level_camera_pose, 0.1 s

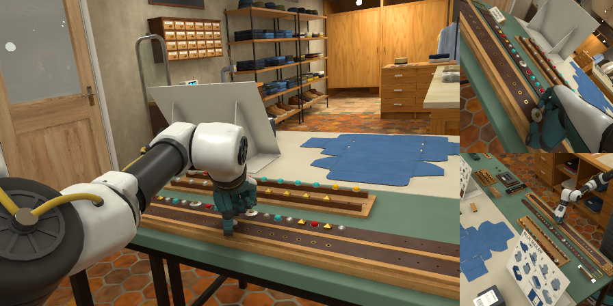R -29 323 623, 1 100 4, 9 -5 99, 19, tips 17 23 106, 17 70 108, 7 44 74, -10 40 65, -22 39 59. Base. Camera 343, -3 27 96, 100 10 0
R493581406501600504509495599019t500500500i500500500m500500500r500500500l500500500 B500500500

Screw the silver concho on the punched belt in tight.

R493581406498600504469496595019t500499500i500499500m500499499l501500500
